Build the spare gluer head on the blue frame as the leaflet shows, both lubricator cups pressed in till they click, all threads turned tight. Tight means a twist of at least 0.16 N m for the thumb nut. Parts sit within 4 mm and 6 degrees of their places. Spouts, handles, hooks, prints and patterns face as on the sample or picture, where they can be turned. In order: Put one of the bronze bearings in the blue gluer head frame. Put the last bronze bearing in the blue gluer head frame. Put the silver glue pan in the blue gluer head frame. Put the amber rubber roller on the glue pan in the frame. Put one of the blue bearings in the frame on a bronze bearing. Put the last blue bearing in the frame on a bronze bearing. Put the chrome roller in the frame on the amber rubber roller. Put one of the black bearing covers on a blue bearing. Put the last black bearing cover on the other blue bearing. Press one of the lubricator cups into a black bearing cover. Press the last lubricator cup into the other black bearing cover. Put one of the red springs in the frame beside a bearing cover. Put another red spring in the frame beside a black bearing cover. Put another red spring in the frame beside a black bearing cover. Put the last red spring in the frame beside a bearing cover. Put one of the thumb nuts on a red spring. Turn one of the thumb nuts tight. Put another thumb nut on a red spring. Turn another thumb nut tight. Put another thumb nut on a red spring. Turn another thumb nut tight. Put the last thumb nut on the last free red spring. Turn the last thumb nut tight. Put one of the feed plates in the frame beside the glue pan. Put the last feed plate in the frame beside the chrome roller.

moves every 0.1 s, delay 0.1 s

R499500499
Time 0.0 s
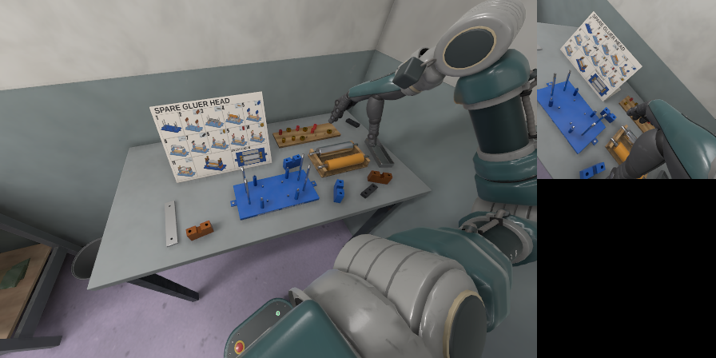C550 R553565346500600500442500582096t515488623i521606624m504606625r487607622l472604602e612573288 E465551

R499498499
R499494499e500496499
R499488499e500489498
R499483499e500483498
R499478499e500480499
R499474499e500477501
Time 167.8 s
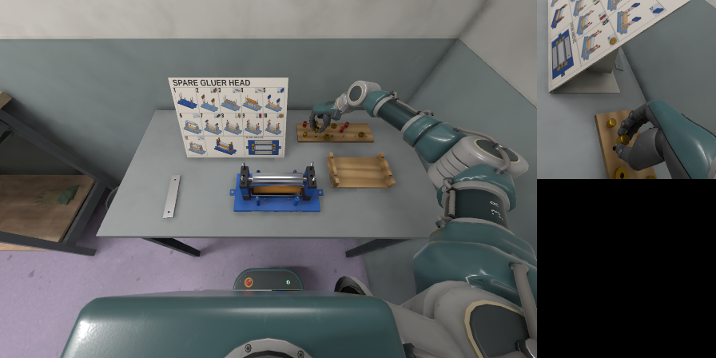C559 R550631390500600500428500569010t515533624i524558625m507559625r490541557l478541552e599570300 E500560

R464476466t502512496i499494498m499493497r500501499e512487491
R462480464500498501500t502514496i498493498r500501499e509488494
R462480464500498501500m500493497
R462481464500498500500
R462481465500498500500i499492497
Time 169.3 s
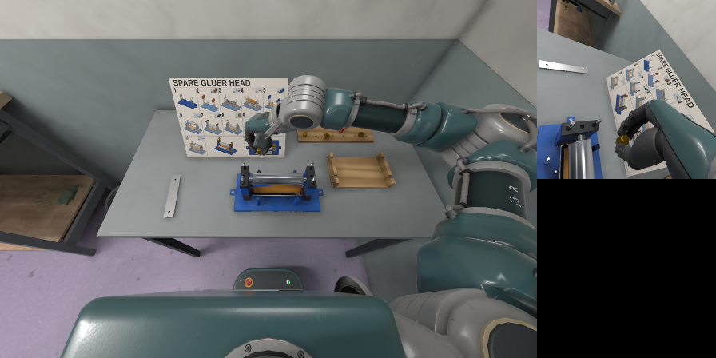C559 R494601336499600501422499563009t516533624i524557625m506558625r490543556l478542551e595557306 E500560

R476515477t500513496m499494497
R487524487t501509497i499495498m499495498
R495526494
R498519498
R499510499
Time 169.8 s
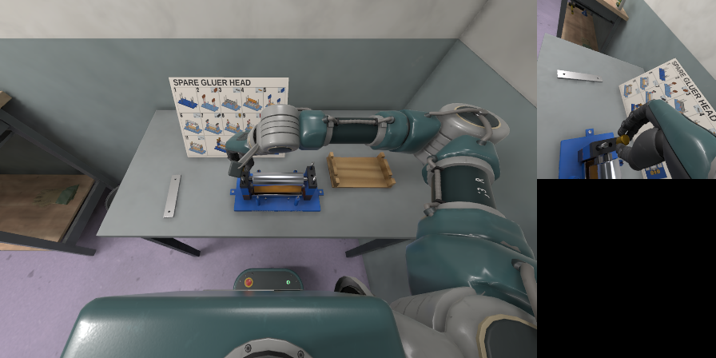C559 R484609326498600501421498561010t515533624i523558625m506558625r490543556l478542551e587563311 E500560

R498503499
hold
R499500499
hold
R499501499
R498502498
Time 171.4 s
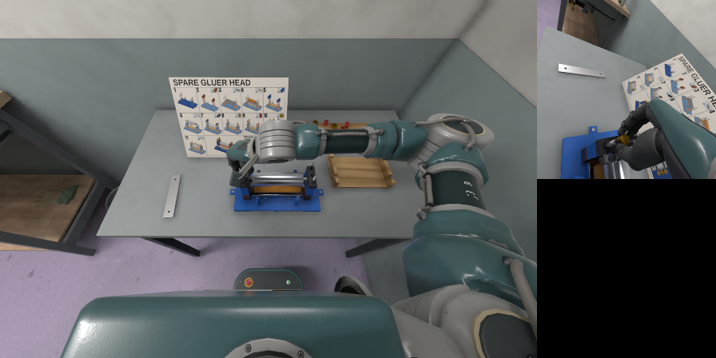C559 R483614326499600502421498561010t515533624i523558625m506558625r490543556l478542551e586566311 E500560

R499504499t502523491
R499505499i498489496r500501499
R499507498t502524490i498488495m499488494
R499510498t502527488i497486494m499486493
R500512498t503530486i497486494m499484492
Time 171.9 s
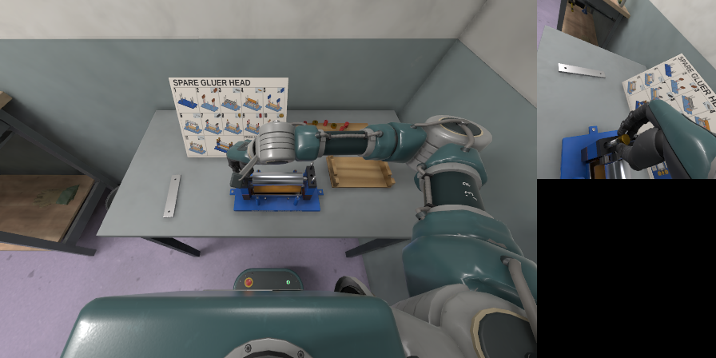C559 R483615326498600502421497561008t515534623i524556625m506558625r490543556l478542551e586567311 E500560

R500514499t504532485i496485494
R500515499
R500515499
hold
hold
R500513500t504526490i499488495m501487494
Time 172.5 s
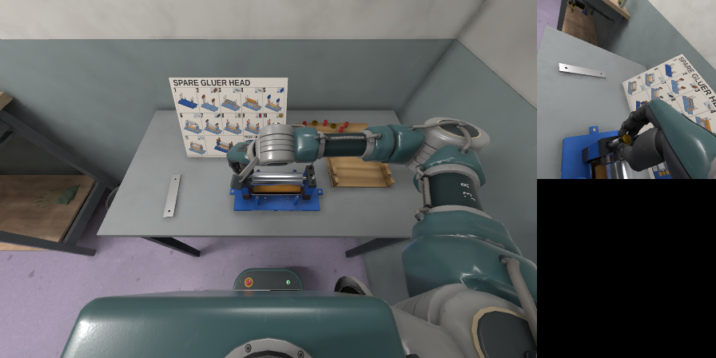C559 R483616327498600503421496561007t514535623i522556625m504558624r490543556l478542551e586568311 E500560

R500510500t504521492i499490496m501489495
R500506500t503518494i499492497m501491497
R499502499t502516495i498493498m500492497
R499498499t502515496i499494498m500493497
R499495499t502514496
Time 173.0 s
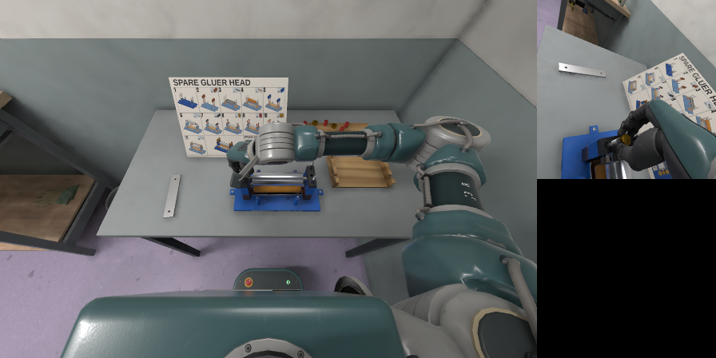C559 R483615326499600502421498561008t515534624i524556625m505558625r490543556l478542551e586568311 E500560

R499493499t501513496i499495498m501494497
R499493499t501508498i499497499m501496499e503494500
Re503495500
Rt501509498m500495498
hold
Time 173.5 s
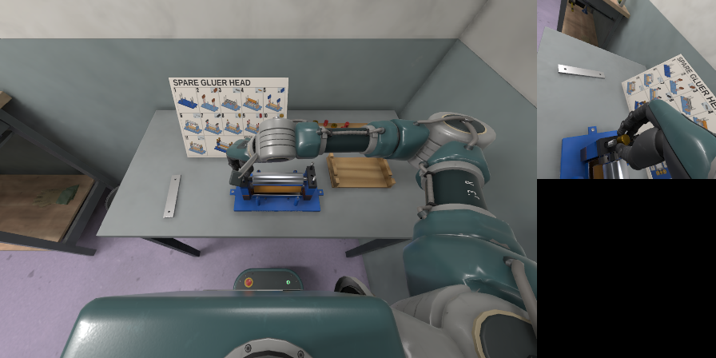C559 R483613326499600502421498561010t515533624i524557625m506558626r490543556l478542551e586566311 E500560

hold
R500501499500500506500
R502502499500500510500
R502503499500500508500
R499504499
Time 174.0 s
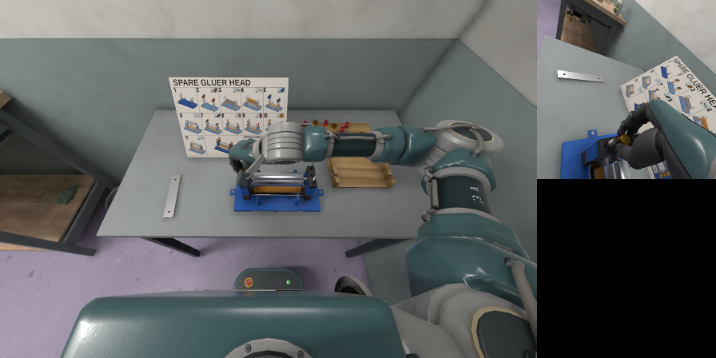C559 R484614326490600501421491561010t516533624i524557625m506558625r490543556l478542551e590568308 E500560

R498504499500500501500
R498503499500500499500
R498502499500500495500
R496503499500500490500t500506498i499497499m500496498
R496503499500500492500t500502499i500499499m500498499
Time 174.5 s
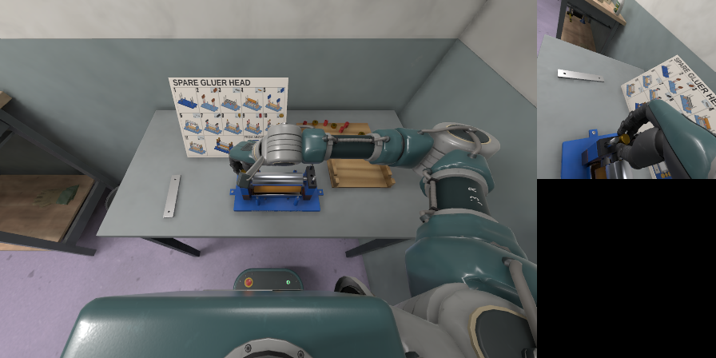C559 R483615326495600502421495561010t516533624i524557625m506558625r490543556l478542551e588568310 E500560

Rt500499500i500501500m500501500
R499502498500500499500i500502500
Rt500499500i500503500m500503500
Rt500498500i500503500m500503500
Rt500495500i500507500m500506500r500499501l500499501
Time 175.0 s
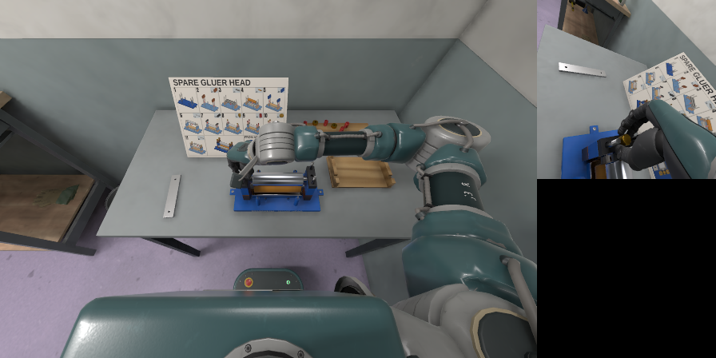C559 R483616326499600502421498561014t515531625i524560625m506561625r490543556l478542551e586568310 E500560

Rt500493500i500509500m500509500r500499502
Rt500495500m500507500r500498506l501498505
Ri499504500m500503500r500499504l501499504
Rr500499507
Rr500499505l500500502
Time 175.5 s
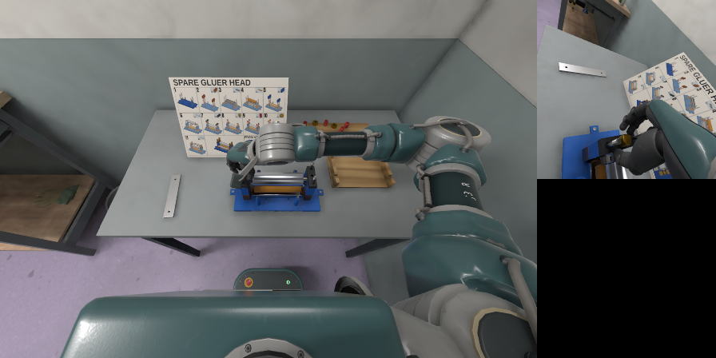C559 R483616326499600502421498561030t515524625i524569625m506569625r490541562l479540555e586568310 E500560

Rr500499503
Rr500500501l500500502
Rl500500502
Rr500500501
Rl500500501
R499498499l501500501
R499491499
R500482500
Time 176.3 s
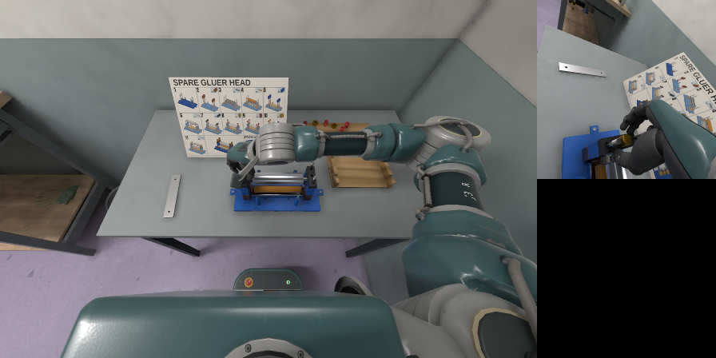C559 R483616326499600502421498561031t515524625i523569625m506569625r490540566l478540559e586568310 E500560

R505472505
R511466512500499500500t500499500i500501500m500501500e513476496
R522471523500498500500e519476490
R531481533
R536491539499498500500
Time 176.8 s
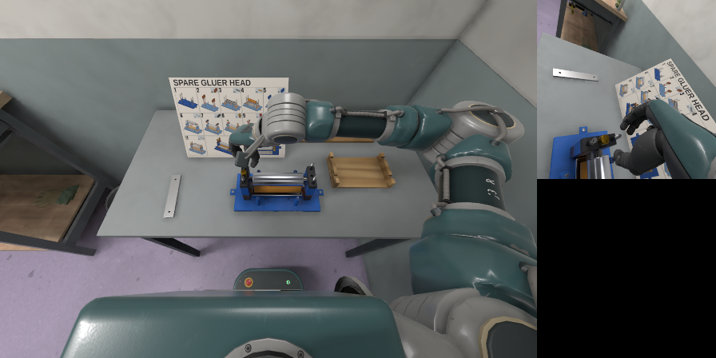C559 R488603331499600502420498560032t515523625i523570625m506570625r490540566l479540559e591558309 E500560

R537495540
R536499540500498499500
R536500539500498499500
R537500539500498500500
R538500540500498500500
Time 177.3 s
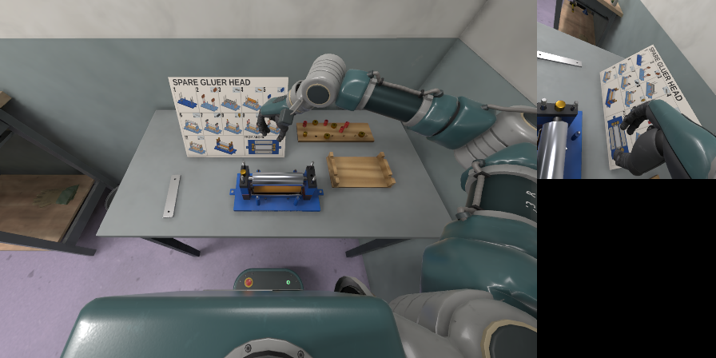C559 R507600353499600501418499557032t515523625i523570625m506570625r490540566l479540559e601556302 E500560

R537500540501498499500
R537500540501498499500e499499501
R537502539500498499500
R536504539500498500500
R534512537500498500500
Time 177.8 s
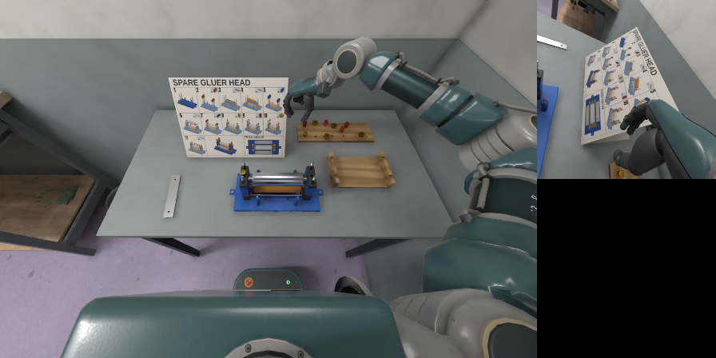C559 R527600374499600500416499555032t515523625i523570625m506570625r490540566l479540559e602557300 E500560

R532521534500498499500
R526533527501498499500
R519542520501498499500
R511549511500498499500e486521506
R504550505500498499500e486521505
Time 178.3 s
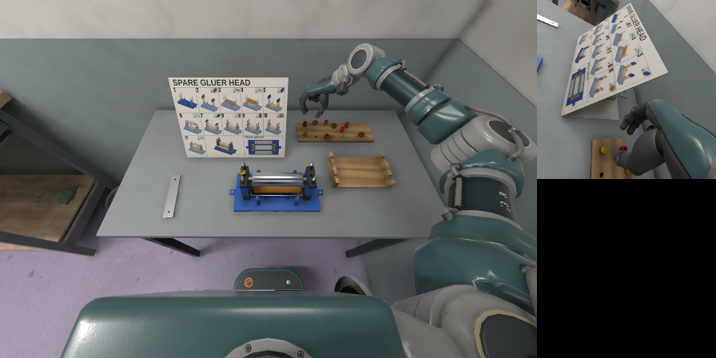C559 R542614391499600500414499551032t515523625i523570625m506570625r490540566l479540559e595564305 E500560

R501542501e489519503
R500530499501499500500e492515502
R499515499
hold
hold
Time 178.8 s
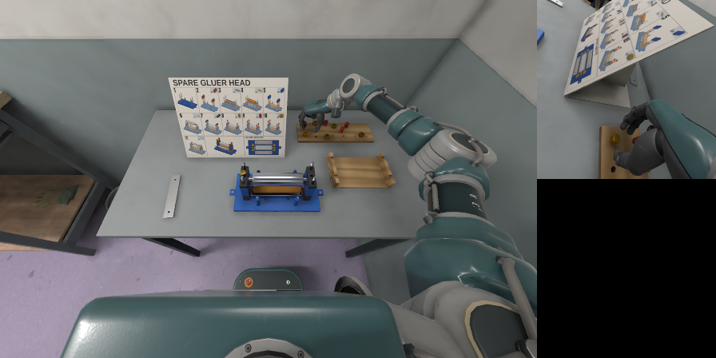C559 R544633392500600500413500549032t515523625i523570625m506570625r490540566l479540559e591573306 E500560

hold
hold
R497504500
R495510501t500503500i500499500m500498500
R494516502t500504499i500500501
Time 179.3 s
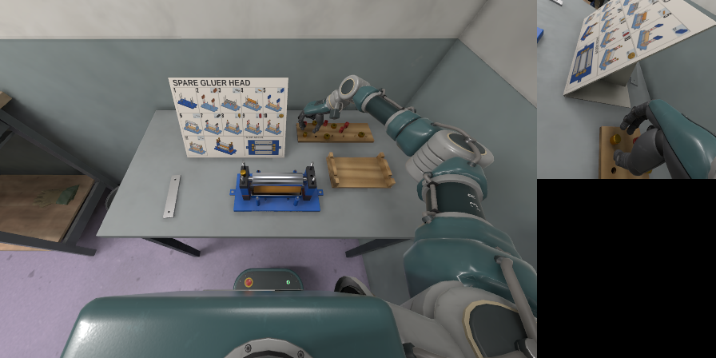C559 R543634393500600500413499549032t515523625i523570625m506570625r490540566l479540559e590573306 E500560

R495519502t501509498i500497500m500496499r500500498l500500499
R496516500t500501500i501500500m500499500r499500500l500499500
R498509499t500504499i500497499m500498499r500500499
R499503499t499496501i500499500m500501501r500500501l500500501
hold
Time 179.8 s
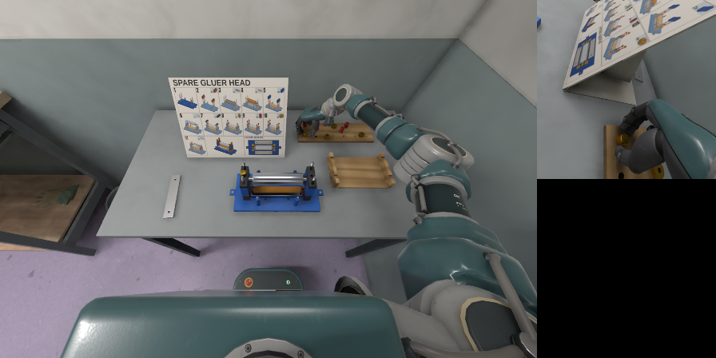C559 R542642394500600500413500549023t515530623i524568625m506567625r490540566l479539559e586577307 E500560

R499499499
Rt500502500i500498500m500497500
Rt500505500i500495500m500494500
Rm500494500
Rt500504500i500495500m500494500
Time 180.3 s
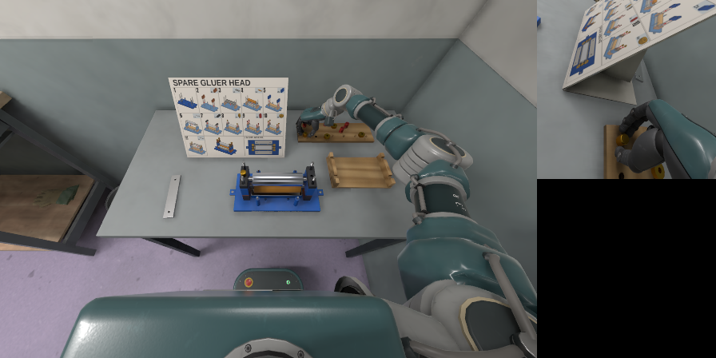C559 R542642394500600500413500549020t515529624i524564625m506564626r490540566l479539560e586577307 E500560

Rt500504500i500495500m500494500
Rt500504500i500495500m500494499
Rt500499500i500495500m500499499
Rt500502499i500499499m500498499
Rt501509498i499498499m500496499r500500499l500500499
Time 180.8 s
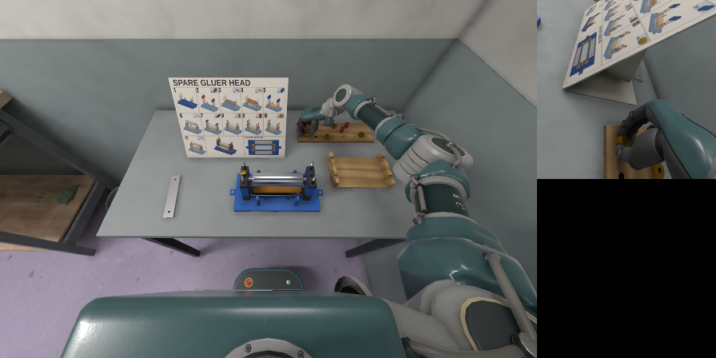C559 R542642394500600500413500549013t515531625i524558626m506558625r490540566l479539560e586577307 E500560

Rt501514496i499496498m500494498r500500497l500500497
Rl501500497
Rt501511497i499494498m499493497r500500497
Rr500500497l501501498
Rr500500497l500500498
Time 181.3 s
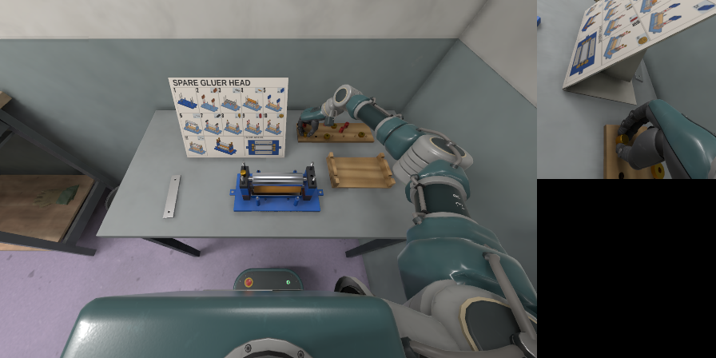C559 R542642394500600500413500549010t515533624i524559625m506558626r490540563l479539556e586577307 E500560

hold
Rr500500497l500500498
R499495499
R499489498
R499479495t500511497r500501498l500501498
R498472490500499500500
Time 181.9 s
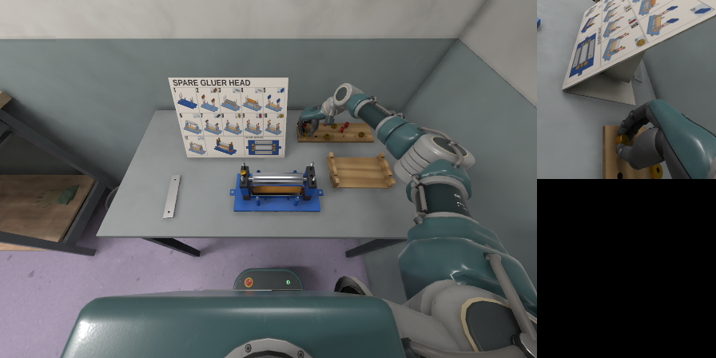C559 R542639394500600500413500549010t515533624i524559625m506557626r490540559l479540553e588575307 E500560

R497466480e522483491
R496465469500498500500r499501499l500501499
R496467460500498500500
R495470456500498500500t501513496r500501499
R494473455500498501500t501514495i499493498m500493497r500502499
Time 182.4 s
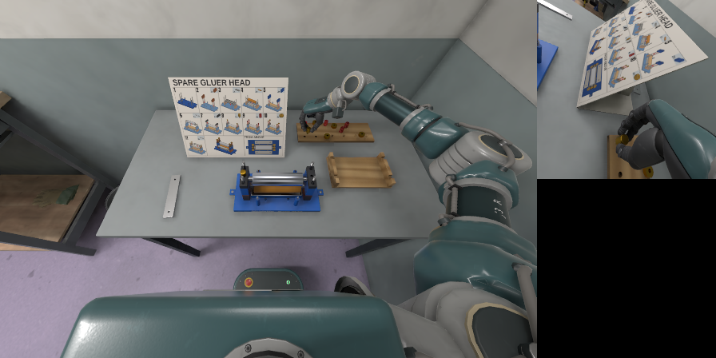C559 R541624382500600501412499547010t515533624i524559625m506557626r490541557l478542551e600568300 E500560

R494475454t501516495i498493498m500492497e525487475
R495476454499498500500m500492496e522486476
R495475453499498500500t501515495i498492497e521488474
R494476453499498501500e519489474
R494476453500498501500
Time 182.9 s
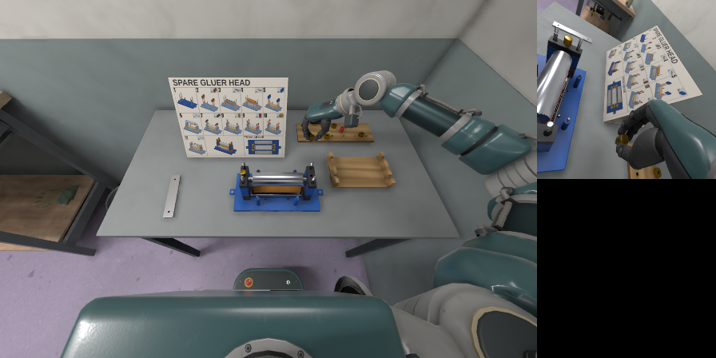C559 R539611359499600501411499545009t515534624i523559625m506557626r490543556l478542551e613561286 E500560

R494477453500498500500
R494479453500498500500
R494486455499498501500
R495497459499498501500
R496512472
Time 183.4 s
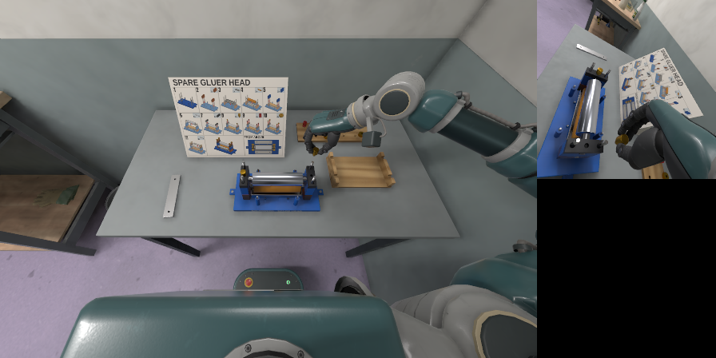C559 R536600335498600501409498542009t515534624i524558625m506557626r490543556l478542551e621557273 E500560

R498523485
R499524494
R499518498
R499509499
hold
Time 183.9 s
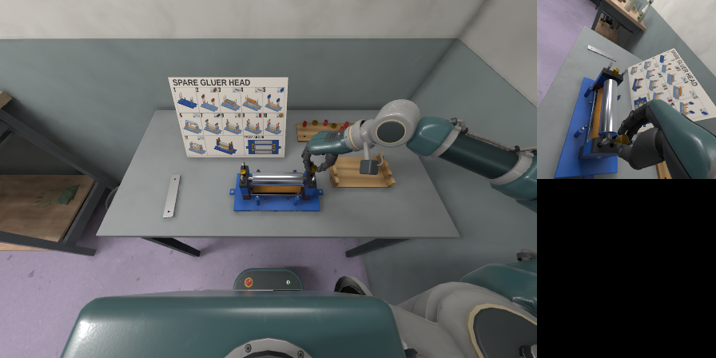C559 R536609327497600500409497541009t515534624i524558625m506557626r490543556l478542551e623558268 E500560

hold
hold
R499501500501500499500
R500503500502500498500
R500504499
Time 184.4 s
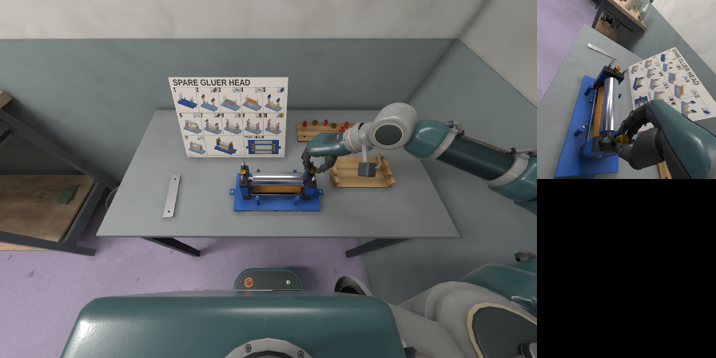C559 R536610327498600501409498541009t515534624i524558625m506557626r490543556l478542551e623559268 E500560

R500503499
R499504499
R499505499
R498506499
R499505499
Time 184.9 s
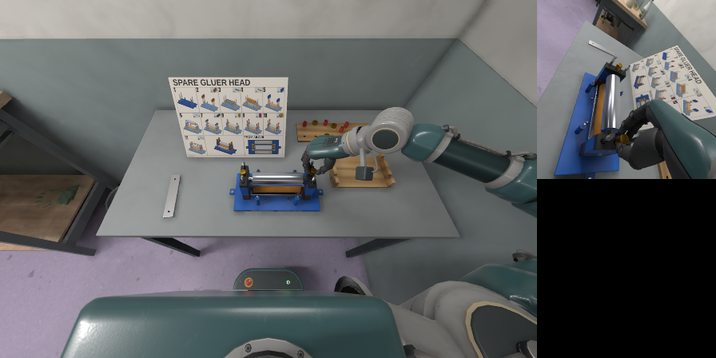C559 R536613327499600502409498541009t515534624i524558625m506557626r490543556l478542551e623559268 E500560

hold
hold
hold
R499501499t501524491i498488496m499488494r500500501
R499502499t503532485i497484493m499484491
R499503499t503533484i497483493m499483491
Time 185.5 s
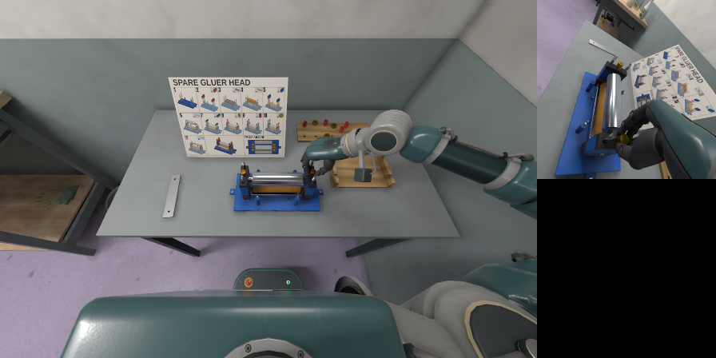C559 R536614327499600502409498541009t515534624i524558625m506557626r490543556l478542551e623560268 E500560

R499505499m498482491r500500499
R499508498
R499510497m495481490
R500512497
R500514498t506534484
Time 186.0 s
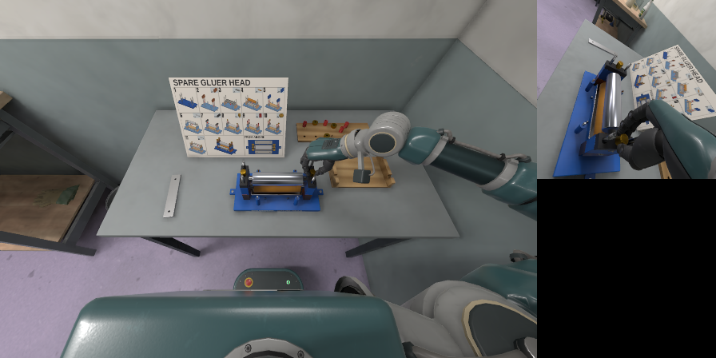C559 R536615328499600503409497541008t513534624i525556625m509558626r490543556l478542551e623560268 E500560

R500515499
R500515499
R500515499
Re500500500
hold
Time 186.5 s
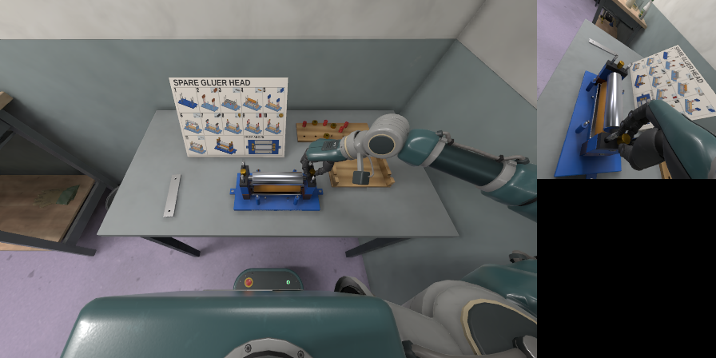C559 R536616328498600504409497541006t512535623i525556625m506557625r490543556l478542551e623560269 E500560

hold
R500512500t507530487i496487494m499484492
R500510500t506524490i496490496m499487494
R499506500t505520493i497491497m501489495
R499501500t505517494i497492497m502492496
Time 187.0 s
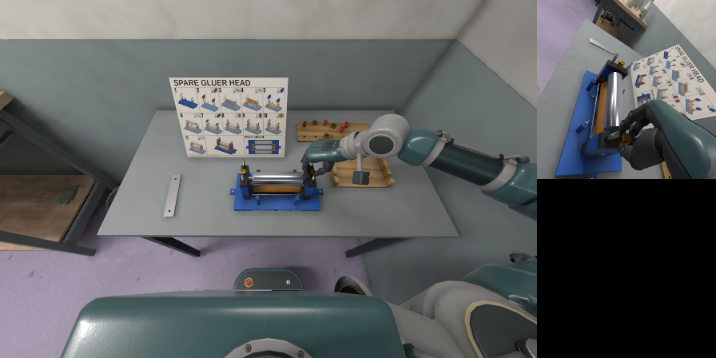C559 R536616328499600503409498541006t512536623i524557625m504556625r490543556l478542551e623560269 E500560

R499498500t505515495i498492497m501492496
R498495499t503514496i497493498m500492497
R498493499t503513497
R499492499t502512497i497493498
Rm500493496
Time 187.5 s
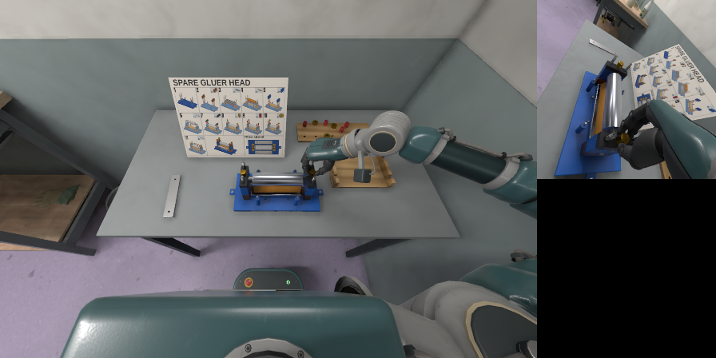C559 R536614327499600502409498541008t514535624i524559626m506556626r490543556l478542551e623559268 E500560

hold
Rt501512496
Rm500494497
R498500499500500499500t501511496
R497501499500500494500
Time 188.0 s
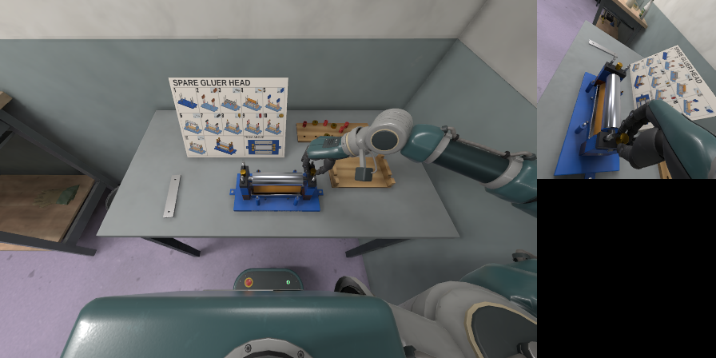C559 R536613327499600502409498541009t514534624i524560626m506556626r490543556l478542551e623559268 E500560

R496502499500500490500
R496503499500500492500
R498503499i499493498
R500503499
R500502499
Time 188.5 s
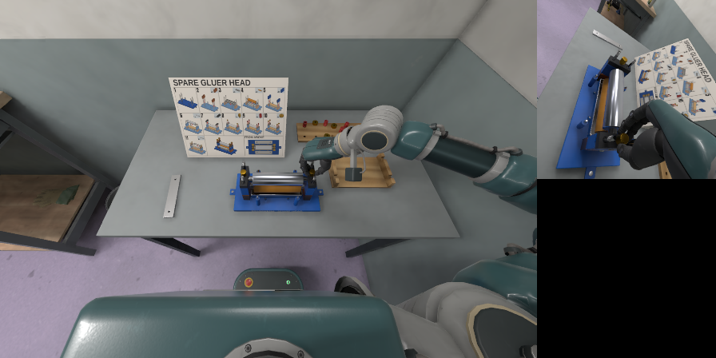C559 R536614327509600502409508541009t514534624i524560626m506556626r490543556l478542551e621560272 E500560

R501502499500500505500
R502503498500500510500t500508498i499495499m499496498
R502502499501500508500t500503499i500499499m500499499
R500502499t500499500i500501500m500501500
Ri500501500m501501500
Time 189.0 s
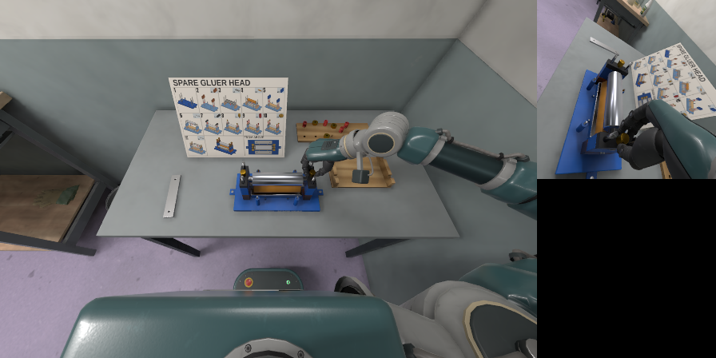C559 R536615327500600502409499541009t513534624i525560626m506557626r490543556l478542551e623560268 E500560

Rt500498500i500502500m500502500
Rt500498500i500502500m500503500
Rt501494500i499506500m500508500r500499501l500499501
Rt501492500i499508500m500511500r500499502
Rt501494500r500498506l501498505
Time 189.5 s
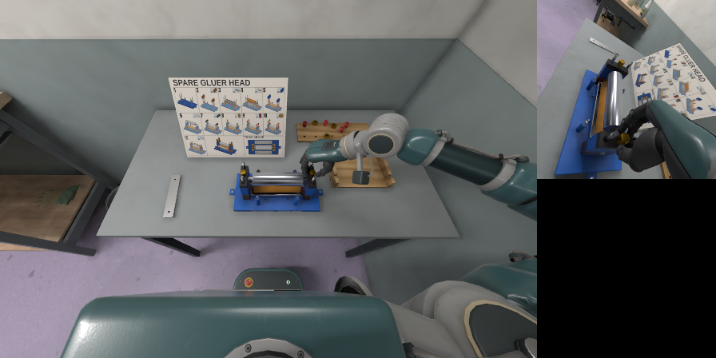C559 R536616327499600502409499541018t513530624i525564626m506561625r490543556l478541551e623560268 E500560

Ri500502499m500504500r500499504l501499504
Rr500497504
Rr500498503l500500502
Rt501500500r500499503
Rl500500502
